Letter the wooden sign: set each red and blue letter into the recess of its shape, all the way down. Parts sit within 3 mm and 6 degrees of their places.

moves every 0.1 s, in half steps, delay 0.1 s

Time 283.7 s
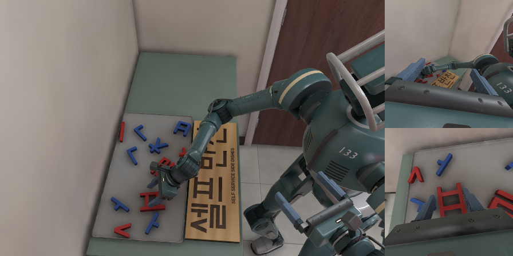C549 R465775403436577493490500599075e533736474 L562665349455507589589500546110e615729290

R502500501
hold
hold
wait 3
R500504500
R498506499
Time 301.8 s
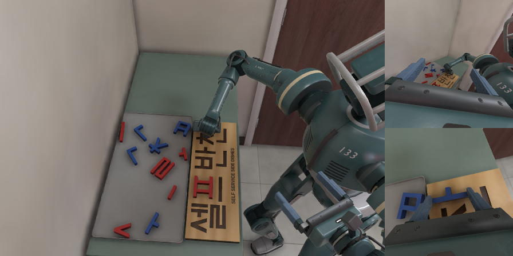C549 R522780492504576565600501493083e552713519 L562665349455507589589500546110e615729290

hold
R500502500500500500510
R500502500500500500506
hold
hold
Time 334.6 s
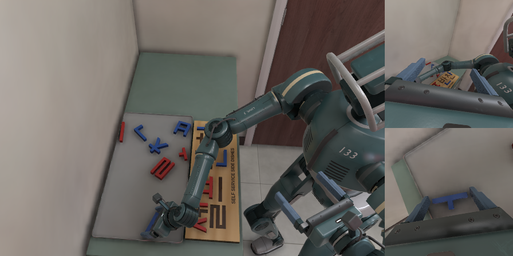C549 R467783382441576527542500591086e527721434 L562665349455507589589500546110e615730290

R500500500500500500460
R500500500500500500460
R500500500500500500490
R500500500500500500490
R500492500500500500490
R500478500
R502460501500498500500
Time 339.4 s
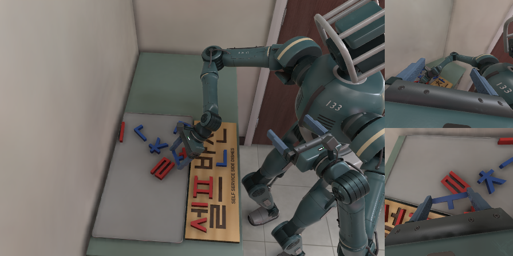C549 R488767439440577479466499594083e527711524 L565665394455507589589500545110e617730335

hold
hold
R505500503500494500500
R512500508500486500500
R520500514500476500500
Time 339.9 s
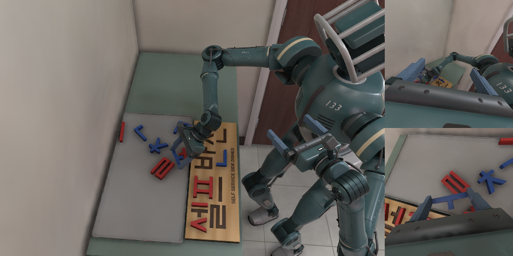C549 R489767440441577475460499592083e527711526 L565665394455507589589500545110e617730335

R530500516500468500500
R533500518500462500500
R533500520498462499500
R534500521498462499500
R534500521500462500500
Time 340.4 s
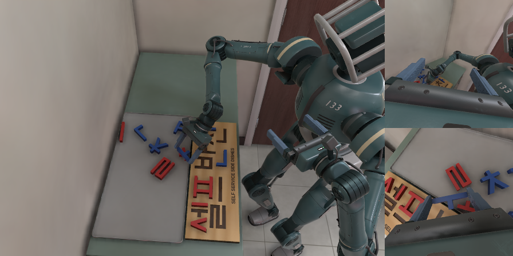C549 R497767444451577458435500576083e532708540 L565665394455507589589500545110e617730335

R534500521500460500500
R534500521498460499500e524474542
R534500521498462499500e522472537
R536500522500462500500
R536504522500462500500
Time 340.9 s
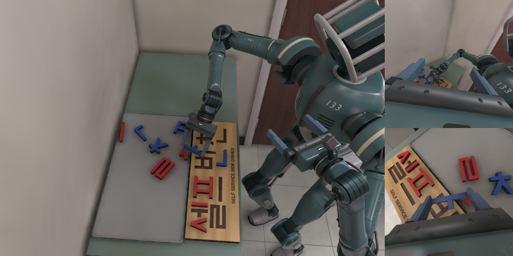C549 R507767450469577444412500548083e539702551 L565665394455507589589500545110e618729335

R536510522500462500500
R536518522500460500500
R534522523499462502500
R530526521499466502500
R527526517500470500500
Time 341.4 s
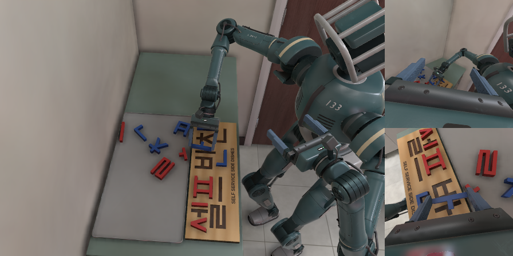C549 R516771456489576436401500517083e543700556 L565665394455507589589500545110e618730335

R519522511501480498500
R510514507500490500500
R505508503
R502506501500498500500
hold
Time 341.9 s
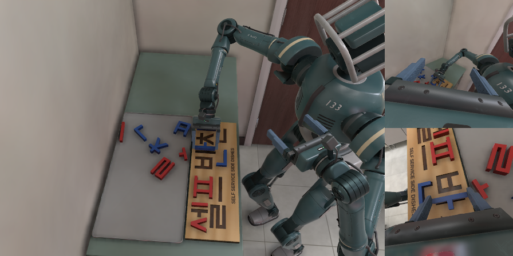C549 R518775457496577436400500507083e544701556 L565665394455507589589500545110e618729335

hold
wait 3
R500502500
R502506501
R504510502502500501500
R504512502
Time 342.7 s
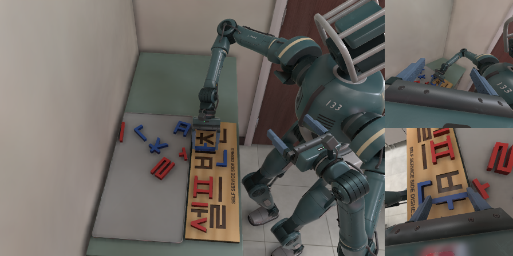C549 R519777458496577436400500507083e544701556 L565665394455507589589500545110e618729335

R504512502501502503500
R502512501
R500512500500500500500
R500512500
R500512500
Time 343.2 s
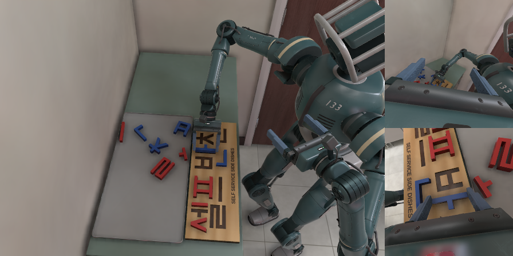C549 R519780458495577436400499507083e543702556 L565665394455507589589500545110e618729335

R500510500
R500506500
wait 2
R500500500
hold
R500500500500500500510
R500500500500500500506
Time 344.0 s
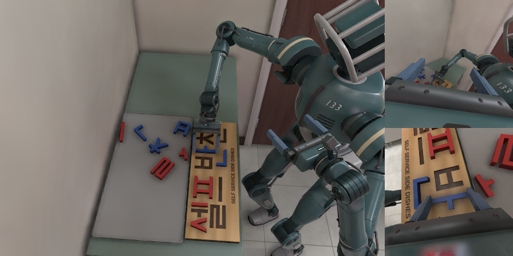C549 R519781458495577436400499507083e543703555 L565665394455507589589500545110e618729335

hold
hold
R500498500
R500490500
R499480502
R496468505500502500500
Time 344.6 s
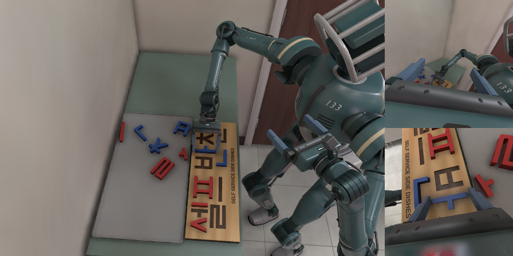C549 R519779458495577436400499507089e543702556 L565665394455507589589500545110e618729335

R490460513
R474460536503508499500
R458466560503514499481
R446484576503518499500
R438500584503518499500
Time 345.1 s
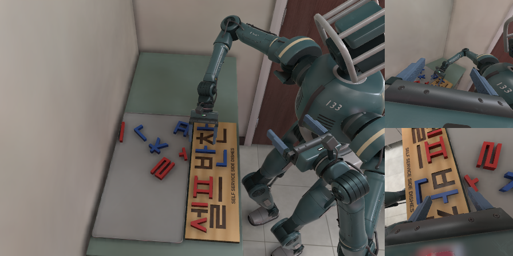C549 R512771467490578438401500515078e551698563 L565665394455507589589500545110e618729335

R436514587505518498500
R437522585505518498500
R446526576505518498500
R454524564503516499500
R469518543502510501500
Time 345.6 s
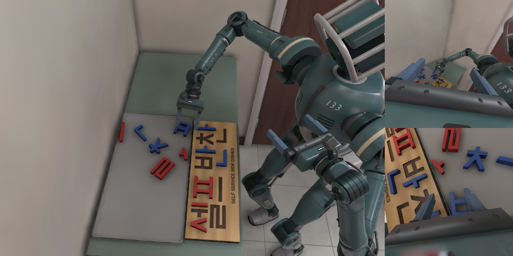C549 R497775488482581444405500531070e555698566 L565665394455507589589500545110e618729335

R483514523
R494508508500502500500
hold
hold
hold
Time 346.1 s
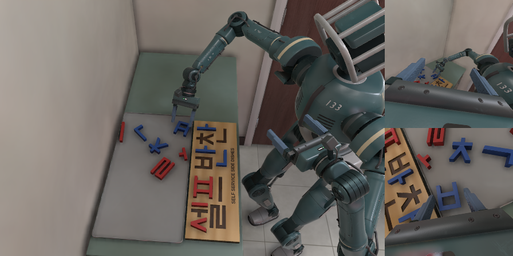C549 R494777493480581444406500534070e555698566 L565665394455507589589500545110e618729335

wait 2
R503504499
R504510500
R507516499
R506518501
R504518500
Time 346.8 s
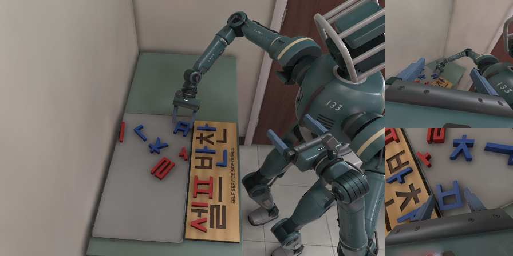C549 R495780493480581444406500534070e555699566 L565665394455507589589500545110e618729335

R502516501
R500510500e493496497
R500506500
hold
hold
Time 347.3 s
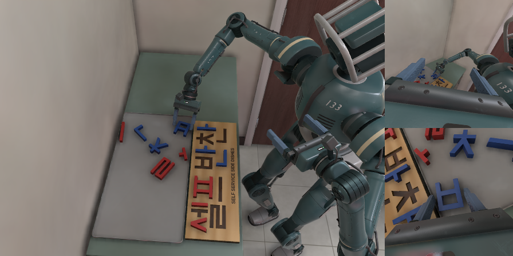C549 R495783493480581444406500534070e554698565 L565665394455507589589500545110e618729335

hold
R500500500500500500460
R500500500500500500460
R500500500500500500460
R500500500500500500490
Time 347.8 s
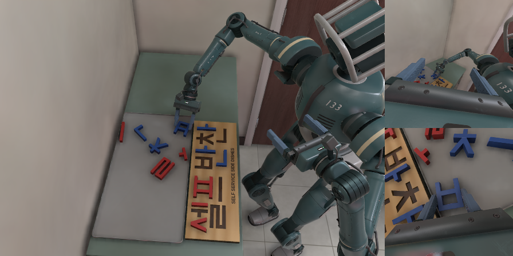C549 R495783493480581444406500534057e554698565 L565665394455507589589500545110e618729335

R500500500500500500490
R500500500500500500490
R500494500
R500484500
R500470500500502500500
R502458496500504500500
R505454485500510500500
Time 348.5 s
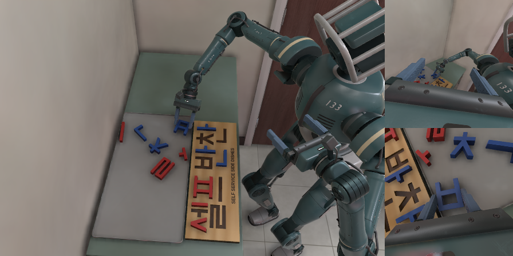C549 R495778493480581445406500535057e556697567 L565665394455507589589500545110e618729335

R514460471501522498500
R519472460501532498500
R521486452500536500500
R520496448500538500500
R523502447501540498500
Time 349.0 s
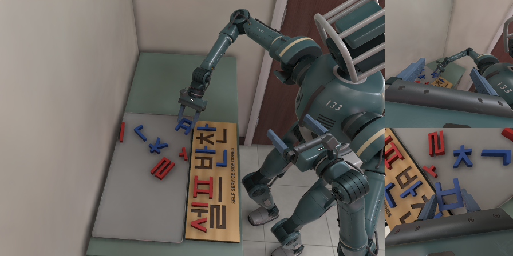C549 R500771482466581453419500559057e555697567 L565665394455507589589500545110e618729335

R522500449501540498500
R521500450500542500500
R521500450500542500500
R521500450499542502500e444522445
R524500449499542502500e441524434
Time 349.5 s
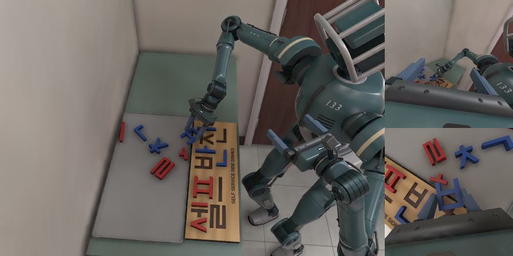C549 R505771470452581466442500582057e544702556 L565665394455507589589500545110e617730335

R523498451500540500500e442524426
R523500451501540498500
R526504450500540500500
R526508450500540500500
R525512452500540500500
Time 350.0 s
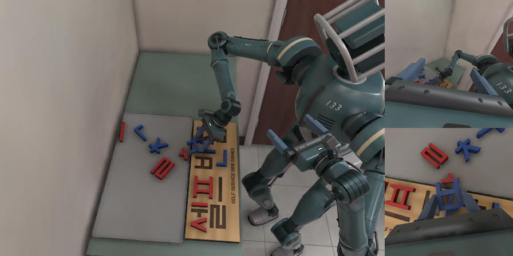C549 R512771457443581485475500597057e530710534 L565665394455507589589500545110e617729335

R524512454500538500500
R522514459500534500500
R517512468500526500500
R510510483500516500500
R506506492500508500500
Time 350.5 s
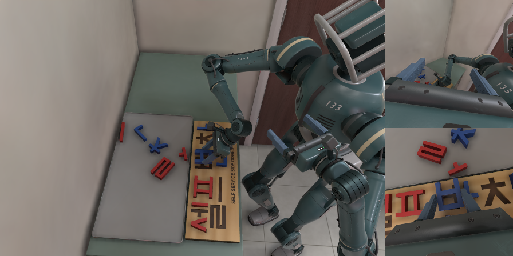C549 R517774446441581503505500600057e527718515 L565665394455507589589500545110e617729335

R502504496
hold
R499502502
hold
R500500500
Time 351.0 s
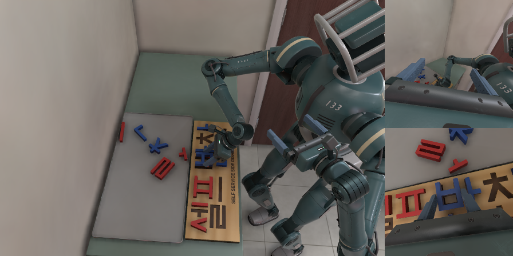C549 R518775446441581504507500600057e527719514 L565665394455507589589500545110e617730335

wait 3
R500502500
R500506500
R499510497
R499512497
R501512498e499498493
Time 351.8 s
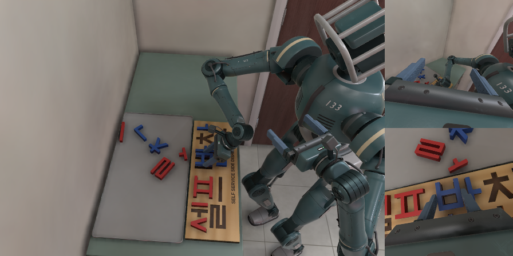C549 R517777445441581504507500600057e527720514 L565665394455507589589500545110e617730335

R500512500
R500510500
R500512500
R500510500
R500508500
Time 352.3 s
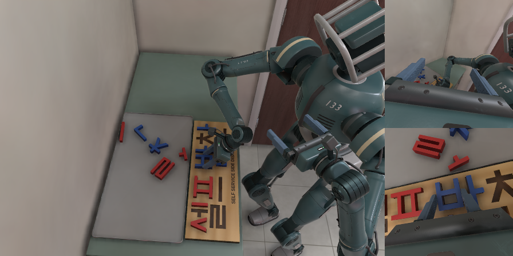C549 R517780445441581504507500600057e527720513 L565665394455507589589500545110e617730335

R500506500
hold
hold
R500502500500500500510
R500502500500500500506
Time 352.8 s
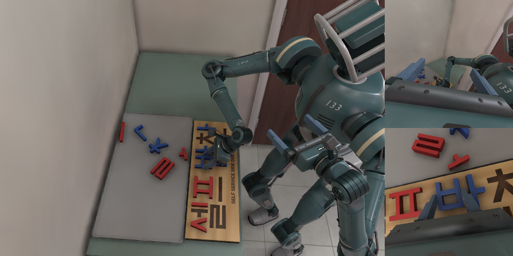C549 R517781445441580504507501600057e527721513 L565665394455507589589500545110e618730335

hold
hold
R500496500
R500488500
R499478502
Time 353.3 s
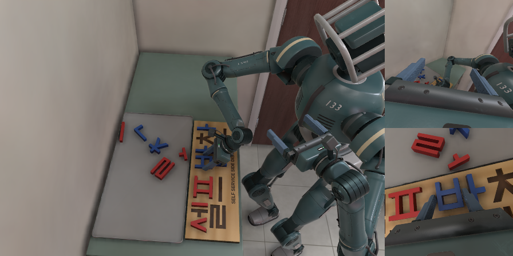C549 R517780445441580504507501600063e527720513 L565665394455507589589500545110e617730335

R493466506500502500500
R476462513500508500500
R450464527500516500500
R426474544501524498461
R411486553500528500500
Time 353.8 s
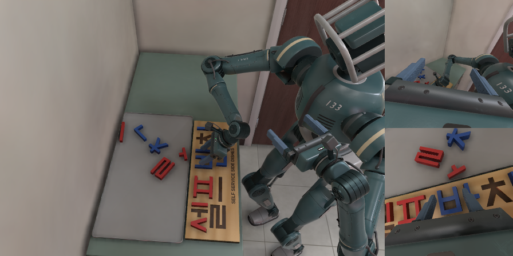C549 R510772449441580508515501599063e526715518 L565665394455507589589500545110e618730335

R403494556500532500500
R399498558500532500500
R399500558500532500500e499482515
R400500557500530500500
R400500557500532500500
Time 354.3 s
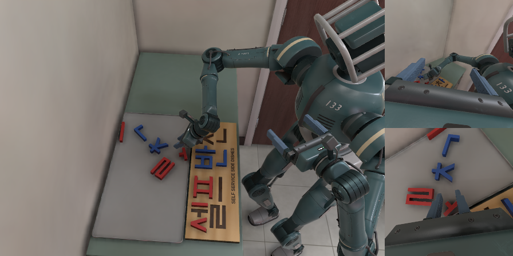C549 R484771465447581525542500591024e526711523 L565665394455507589589500545110e618729335

R403504556500532500500
R403510556500532500500
R403516556500530500500
R406520553499528502500
R417522545499526502500
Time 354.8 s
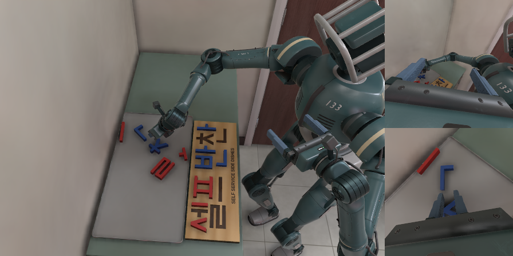C549 R456774481457581540568500573024e525712516 L565665394455507589589500545110e618729335

R435520533499520502500
R461516521500512500500
R482510509502506501500
R495506502
hold
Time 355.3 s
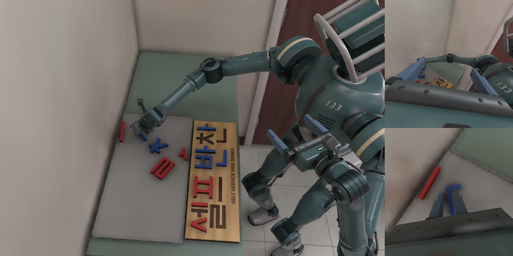C549 R447777487462581545576500565024e524714507 L565665394455507589589500545110e618729335

hold
hold
hold
R498504499
R498510499
R498516499
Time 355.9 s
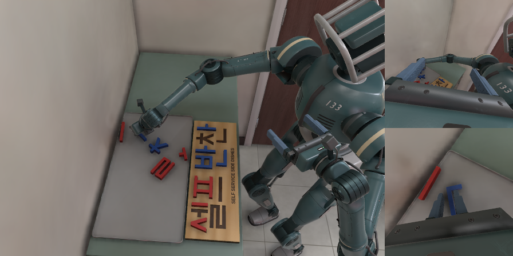C549 R446778486462581545576500565024e524714507 L565665394455507589589500545110e618729335

R500518500
R500516500
R500514500
R500510500
hold
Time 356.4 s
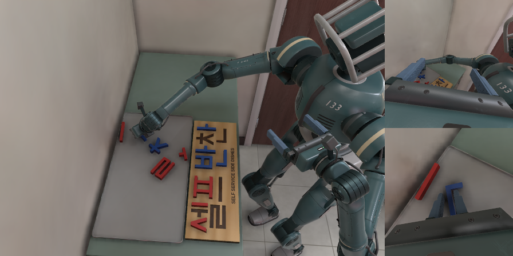C549 R446782487461581545576500565024e525716505 L565665394455507589589500545110e618730335

R500502500
R500502500498500499476
hold
R500500500500500500500
hold
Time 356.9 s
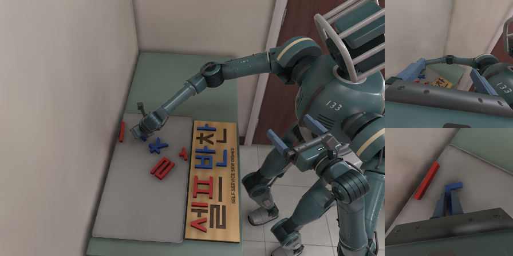C549 R446783487462581544576500565011e525716505 L565665394455507589589500545110e618730335

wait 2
R500498500
R500490500
R500478500
R503464499500498500500
R507456499500494500500
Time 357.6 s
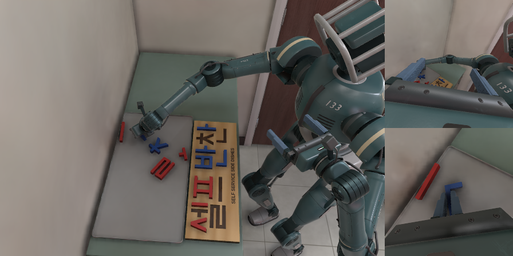C549 R447779486461581544575500566011e524714507 L565665394455507589589500545110e618730335

R520458501500484500500
R534466498500472500500
R546480497500464500500
R551492495500460500500
R554500494500460500500
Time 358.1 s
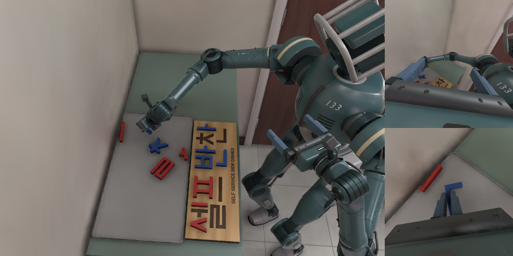C549 R454771486452581535559500580011e527710526 L565665394455507589589500545110e618730335

R554502494500460500500
R554502494501460498500
R554502494501460498500e524484556
R553500492500460500500
R553500492498458499500
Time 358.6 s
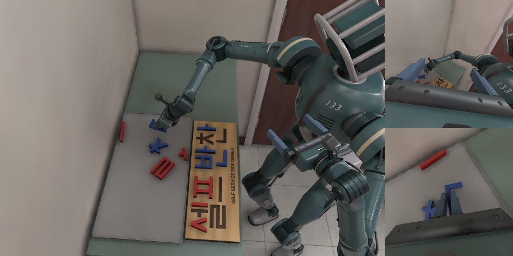C549 R468771484443581516526500596011e533707541 L565665394455507589589500545110e617730335

R554502493498458499500
R554502494500460500500
R554500493500460500500
R556500494500460500500
R556500494500460500500
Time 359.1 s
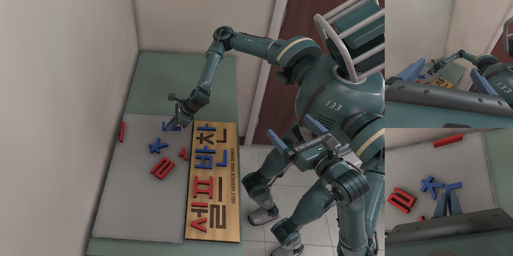C549 R483771482441581493489500599011e542705554 L565665394455507589589500545110e617730335

R556500494500460500500
R556500494500460500500
R556500494500460500500
R556500494498458499500
R558500494498458499500
